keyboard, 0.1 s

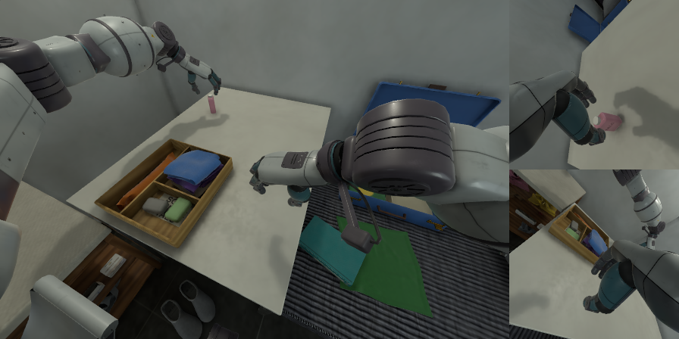R 54 340 224, 4 97 22, -87 -7 48, 55, tips 22 20 153, 29 96 155, 6 96 154. L -237 370 841, -1 94 35, -100 0 -4, 65, tips 21 -16 153, 30 -102 155, 6 -101 154. Base. Head 22 49. Camera 501, 0 75 66, 100 0 0

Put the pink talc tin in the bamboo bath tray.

R> x1 L> d1 f6 w4 k1 q2 x7 thumb 0 -1 0 index 0 3 0 middle 0 2 0
